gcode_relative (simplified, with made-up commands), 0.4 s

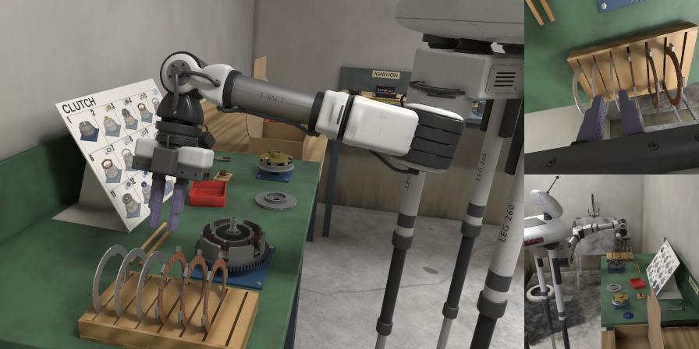R 849 103 115, 22 21 -95, -82 57 -6, 20. Base. Camera 954 712 424, -38 -86 -35, -92 38 6

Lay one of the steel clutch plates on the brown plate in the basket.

G91 G1 X10.6 Y12.2 Z-10.3 A3.1 B1.6 C1.7 S22.7
